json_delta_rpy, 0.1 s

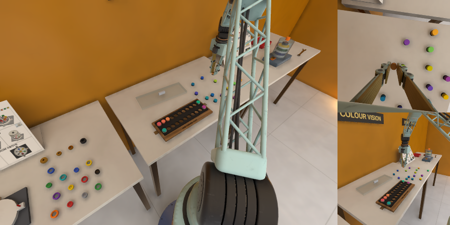R 687 -730 936, 2 -1 -100, -100 0 -2, 25. Camera 43 165 1645, 53 -38 -76, -58 -81 0

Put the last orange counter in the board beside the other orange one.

{"arm": {"position": {"x": -7.2, "y": 24.1, "z": 0.0}, "grip": 0.00}}
